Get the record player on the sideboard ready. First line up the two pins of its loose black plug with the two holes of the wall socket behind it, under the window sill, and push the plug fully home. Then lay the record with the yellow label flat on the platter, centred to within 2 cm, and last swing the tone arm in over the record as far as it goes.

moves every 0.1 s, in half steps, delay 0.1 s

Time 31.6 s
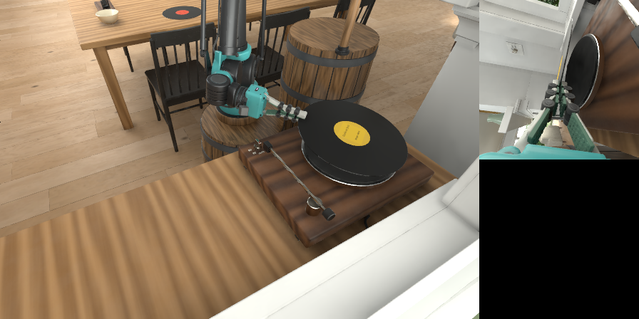C546 R543619410592512463489599505001

R506520502503500510540
R503510500502500504540
R500500503500500500540
R500498500498500499540
R502498501500500500540
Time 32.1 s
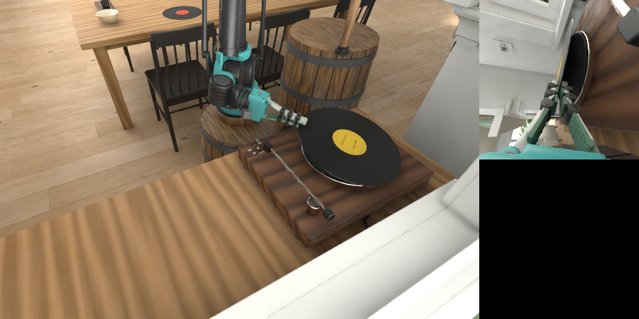C546 R544623410591517462484598507015

R500498500500500500539
hold
hold
hold
hold
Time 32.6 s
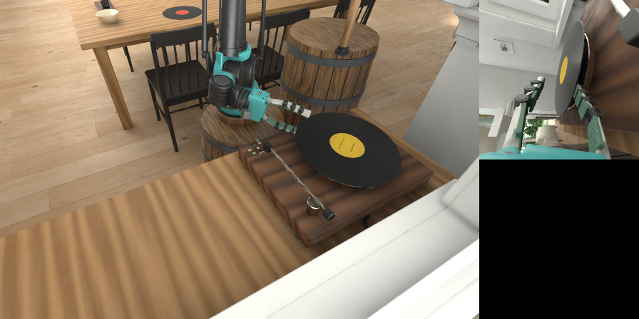C546 R544623410591517462484599507060

R502500501
R502506501500500503500
R504512501504500505500
R504516501502500507500
R506518499502500507500
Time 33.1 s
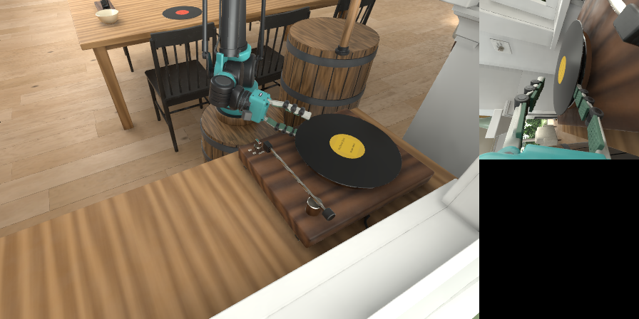C546 R544626410590520463481598508060

R504520498504500508500
R504518498502500507500
R503514500502500507500
R502508501
hold
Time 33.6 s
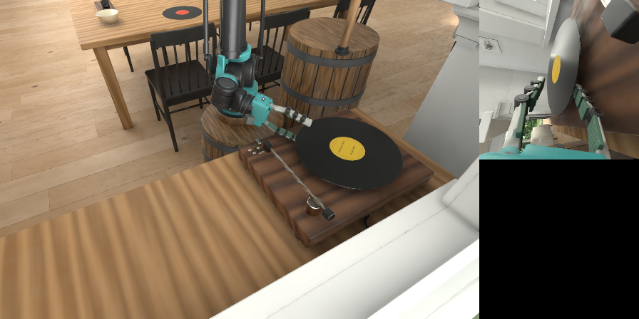C546 R545631409589526463476596510060

hold
R502498501
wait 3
R499500502
hold
hold
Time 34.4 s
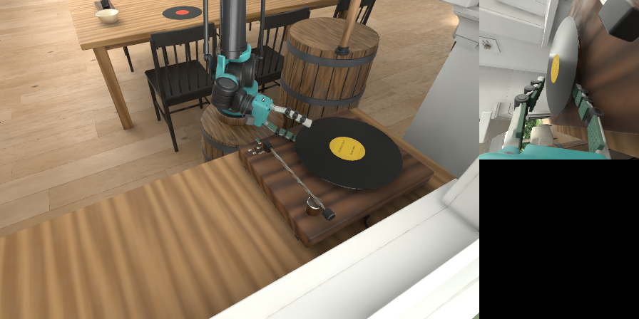C546 R545631410589526463476596510060

hold
R491494505
R477490510499500502474
R463478515495500506500
R459466514491498515500
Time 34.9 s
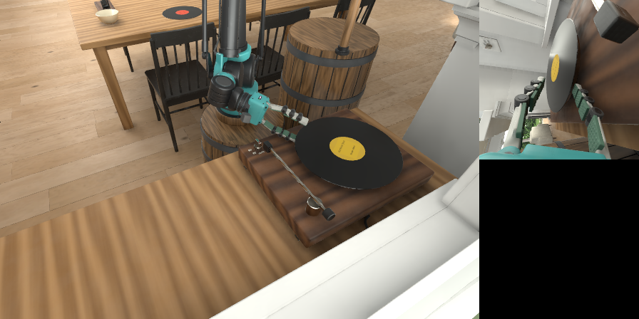C546 R540629411589528463474596509060

R468458508485496523500
R479454501478496529500
R484452498477498530500
R479458494474496538500
R471468485465494549500
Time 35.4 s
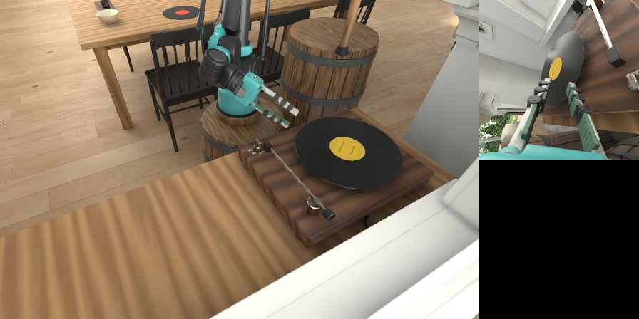C546 R533618411580545460448585490034

R465482476459494557500
R462496471456494560500
R457508467455492561500
R456514466456492564500
R460518464458494561500
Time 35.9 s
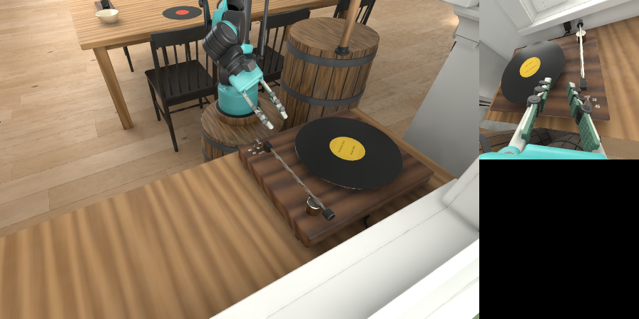C546 R522617404553564444415535460034

R467526464461494554500
R479534469472496539500
R494538475484500521500
R506536482
R507530488
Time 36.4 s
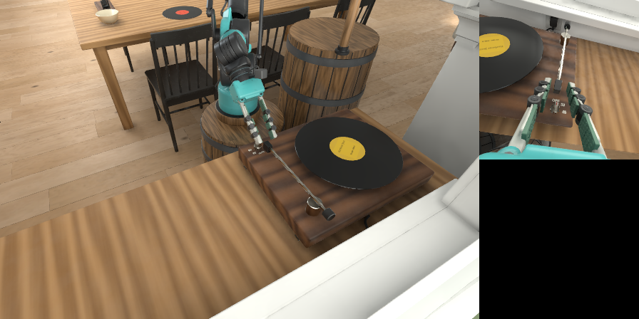C546 R518626396536564432411500454034

R505520494
R502508497
hold
hold
hold
R508498503
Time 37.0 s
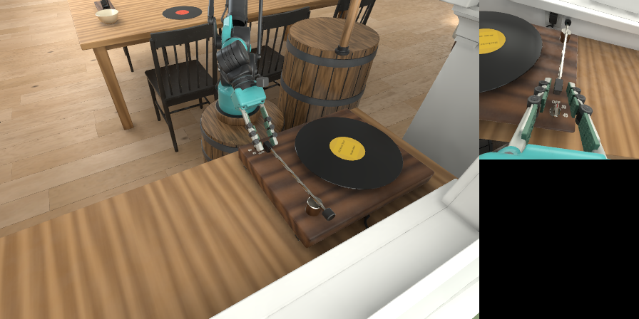C546 R518629395536564432411500454034

R517498508502500501500
R527498514502508501500
R536498515502516501500
R541498516500520500500
R543498516498522499500
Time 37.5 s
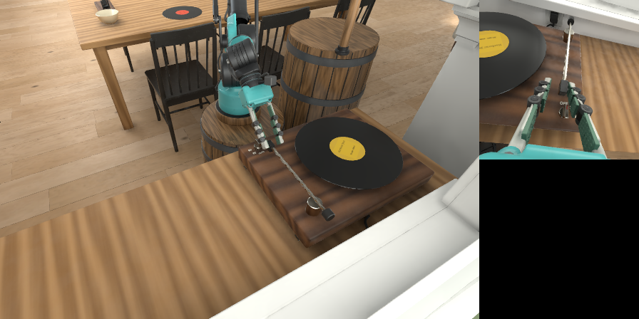C546 R525629398529565430408500461034

R545498514498522499500
R544498511500522500500
R544498509500522500500
R545498507501524498500
R543498503501524498500
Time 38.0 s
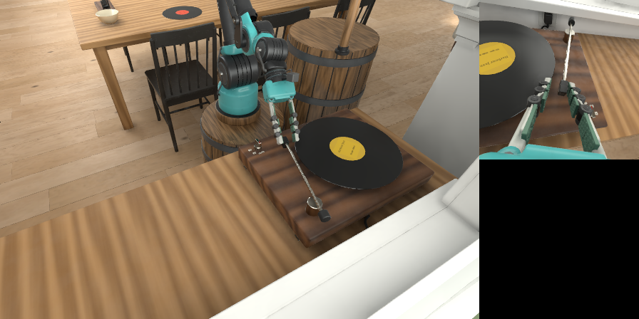C546 R536629401514565425402499481034

R539498502500520500500
R534498501500516500500
R527498501500514500500
R517500501500510500500
R512500501501506498500
